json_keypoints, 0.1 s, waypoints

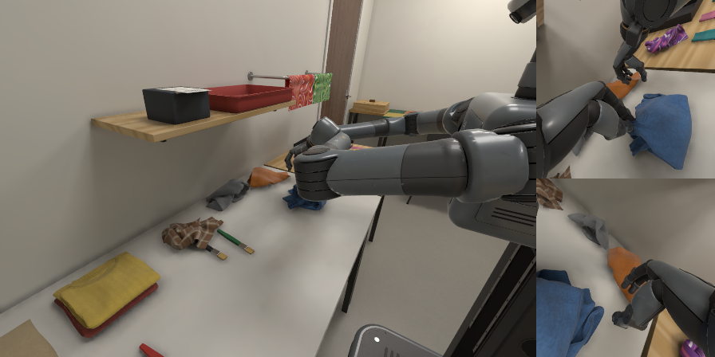R 657 -284 873, -1 8 -100, 96 28 2, 48, tips 17 15 123, 26 78 124, 6 79 125, -15 79 121. L 554 -152 932, -1 -3 -100, -85 52 -1, 0, tips 16 -36 124, 24 -50 125, 6 -51 127, -13 -47 121. Base. Camera 232 672 1317, 47 -77 -43, -85 -53 2
{"right": {"points": [657.7, -293.5, 992.2, 624.5, -293.6, 872.1, 689.5, -274.9, 873.2], "thumb": [17.3, 14.6, 123.2], "index": [26.4, 78.4, 124.4], "middle": [5.6, 79.1, 124.8], "ring": [-15.4, 78.6, 120.9]}, "left": {"points": [554.8, -147.7, 1051.8, 545.3, -146.3, 931.8, 562.3, -156.8, 932.0], "thumb": [15.8, -36.1, 124.1], "index": [23.7, -50.1, 124.8], "middle": [5.6, -50.8, 126.5], "ring": [-12.6, -47.4, 121.3]}, "base": [0.0, 0.0, 0.000]}

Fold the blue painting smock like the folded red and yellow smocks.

{"right": {"points": [657.1, -293.5, 992.4, 624.1, -293.7, 872.0, 690.1, -274.8, 873.5], "thumb": [17.0, 14.2, 123.2], "index": [26.7, 79.7, 124.5], "middle": [5.6, 79.7, 124.3], "ring": [-15.3, 78.7, 120.8]}, "left": {"points": [541.0, -149.5, 1061.4, 531.3, -146.2, 941.3, 548.8, -157.4, 941.4], "thumb": [22.9, -79.7, 99.5], "index": [21.7, -25.7, 111.7], "middle": [5.6, -35.1, 117.6], "ring": [-12.2, -48.2, 120.8]}, "base": [-0.7, 0.0, 0.000]}
